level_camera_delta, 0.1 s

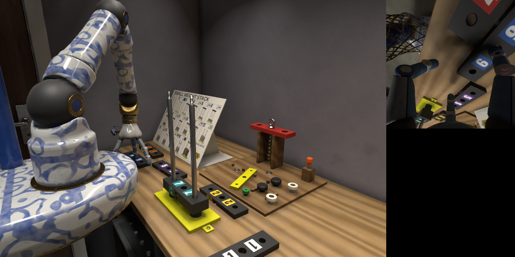R -259 392 921, 1 98 -22, 84 11 53, 120, tips 0 -35 146, 73 42 145, -73 42 146. Base. Camera 431, -1 28 96, 100 3 0

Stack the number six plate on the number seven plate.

R516500473499500500496t500500500i495498502m500500500
